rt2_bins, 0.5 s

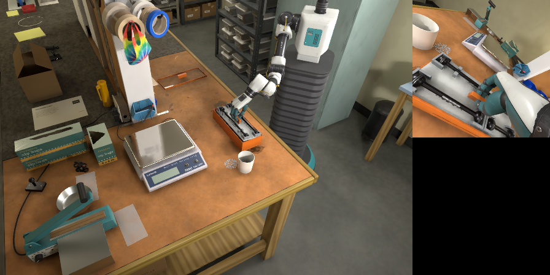R 662 -259 94, 6 -8 -100, 77 -63 9, 7, tips 14 37 124, 23 59 125, 6 59 125, -10 43 56, -22 42 51. Base. Camera 1864 63 1120, -67 -28 -69, -39 92 0

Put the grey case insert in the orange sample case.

0 131 126 113 137 139 129 255 128 128 128 128 128 128 128 128 128 128 128 128 128 128 128 128 128 128
